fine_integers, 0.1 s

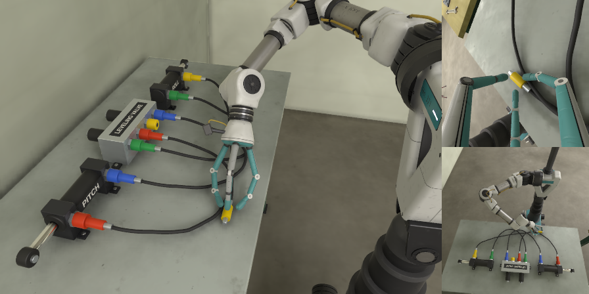R 411 -13 32, -2 67 -75, 2 -75 -67, 36, tips 0 -25 200, 21 12 199, -21 12 199. Base. Camera 295 543 644, 19 -77 -61, -97 -24 0
41064,-1286,3187,-24127,-399,171,3608,0,-2457,19962,2090,1240,19912,-2116,1224,19944,0,0,0

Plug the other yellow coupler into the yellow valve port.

40376,-1369,2786,-24106,-816,344,3622,0,-2479,19967,2116,1267,19920,-2136,1179,19960,16,-5,4
